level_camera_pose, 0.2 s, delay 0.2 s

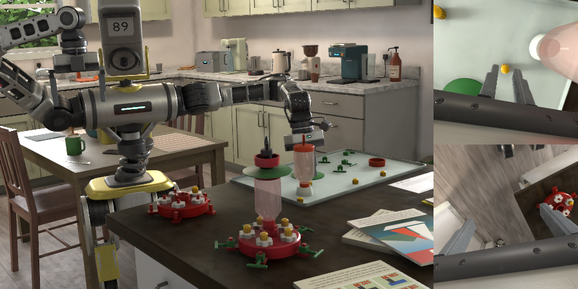R -371 181 1413, 0 100 0, 93 0 36, 110. L 248 443 1518, 9 98 -19, -87 -1 -49, 25. Base. Camera 486, -1 22 98, 100 5 0
R407545603500600500593500536110 L562611630509598481413499451025 B500500500

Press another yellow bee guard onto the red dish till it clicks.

L562614630509598481413499451025
